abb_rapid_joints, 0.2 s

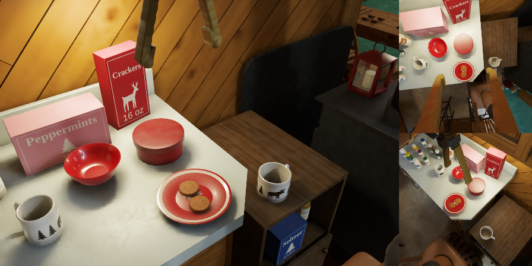R joints -23 -4 105 0 79 23, 520 219 1260, 0 1 -100, 1 -100 -1, 140. Camera -36 563 1536, 66 -46 -59, -58 -81 -1
MoveAbsJ [-23.4,-4.2,105.2,0.5,78.9,22.8], vmax, fine, tool0;
g_MoveTo 139.9;

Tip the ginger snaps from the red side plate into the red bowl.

MoveAbsJ [-22.5,-4.6,108.9,1.5,75.0,20.2], vmax, fine, tool0;
g_MoveTo 100.0;
